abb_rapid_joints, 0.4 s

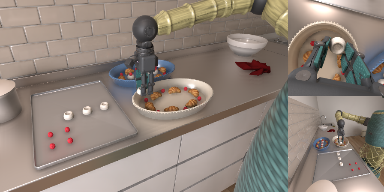R joints 110 35 73 114 102 79 -1, 647 -43 94, 1 -1 -100, 97 -23 1, 37. Torso joints 610. Base. Camera 107 366 475, 68 -51 -53, -60 -80 1
MoveAbsJ [110.1,34.8,73.0,114.3,102.4,79.0,-0.9], vmax, fine, tool0;
g_MoveTo 37.2;
Set_torso [609.6];
Set_base [0.0,0.0,0.0];

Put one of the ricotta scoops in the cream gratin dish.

MoveAbsJ [111.1,46.5,71.3,121.7,100.5,80.6,-7.5], vmax, fine, tool0;
g_MoveTo 37.0;
